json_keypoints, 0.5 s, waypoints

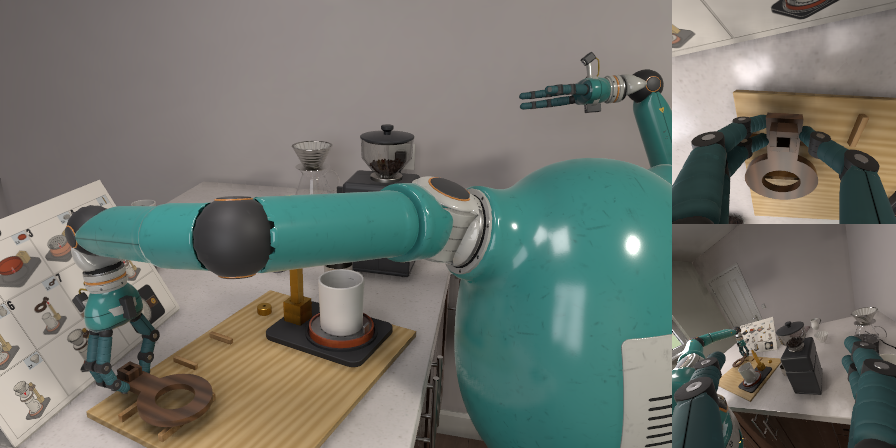R 400 -195 392, 26 96 -7, 92 -27 -30, 126, tips 0 -75 146, 12 74 147, -12 74 147. L 143 689 49, -13 -9 -99, 65 -76 -2, 31, tips 0 24 145, 12 -24 146, -12 -24 146. Base. Camera -678 617 579, 89 -29 -35, -31 -95 -1
{"right": {"points": [368.9, -310.8, 399.7, 332.9, -175.6, 413.2, 466.9, -214.6, 370.0], "thumb": [0.0, -74.9, 145.6], "index": [11.5, 73.6, 146.7], "middle": [-11.5, 73.6, 146.7]}, "left": {"points": [158.9, 700.1, 167.4, 159.7, 669.6, 48.6, 126.4, 708.1, 49.4], "thumb": [0.0, 24.2, 144.8], "index": [11.5, -23.8, 146.3], "middle": [-11.5, -23.8, 146.4]}, "base": [0.0, 0.0, 0.000]}

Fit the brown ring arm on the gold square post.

{"right": {"points": [368.7, -310.9, 399.7, 332.7, -175.8, 413.3, 466.7, -214.7, 370.1]}, "left": {"points": [246.8, 603.7, 292.0, 271.0, 582.0, 175.1, 256.6, 615.0, 171.6], "thumb": [0.0, 0.2, 134.7], "index": [11.5, -3.9, 140.1], "middle": [-11.5, -3.8, 139.8]}, "base": [0.1, -0.1, 0.000]}
